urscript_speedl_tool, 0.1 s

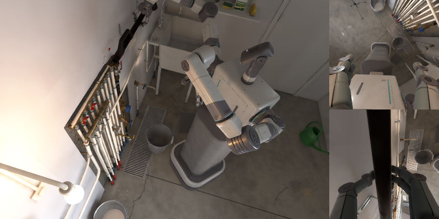R -98 845 1272, -40 91 8, 88 41 -24, 25, tips 0 -24 145, 12 18 146, -12 18 146. L 209 790 640, 0 100 0, -50 0 87, 126, tips 0 75 145, 12 -74 147, -12 -74 147. Camera 2225, 8 83 55, 100 -9 0

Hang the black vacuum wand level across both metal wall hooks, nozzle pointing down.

speedl(in_tool([0.006, -0.015, 0.060, 0.00, 0.00, 0.00]), a=5) # right
rq_move(234) # right
set_thumb([0.000, 0.000, 0.000]) # right
set_index([0.000, 0.000, 0.000]) # right
set_middle([0.000, 0.000, 0.000]) # right
speedl(in_tool([0.000, 0.000, 0.000, 0.00, 0.00, 0.00]), a=5) # left
rq_move(0) # left
set_thumb([0.000, 0.000, 0.000]) # left
set_index([0.000, 0.000, 0.000]) # left
set_middle([0.000, 0.000, 0.000]) # left
